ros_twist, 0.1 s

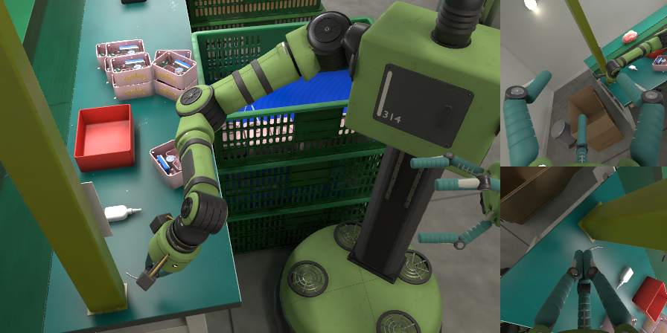R 575 -313 65, 36 -42 -83, 54 -63 56, 2. L 410 82 425, 53 -84 -7, -85 -53 -4, 102. Camera 829 108 867, -56 -39 -73, -56 83 0

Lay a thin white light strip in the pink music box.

right_twist: {linear: {x: -0.147, y: -0.086, z: 0.032}, angular: {x: 0.09, y: 0.11, z: -0.41}}
right_gripper: {position: 0.000}
left_twist: {linear: {x: 0.000, y: 0.000, z: 0.000}, angular: {x: 0.00, y: 0.00, z: 0.00}}
left_gripper: {position: 0.102}
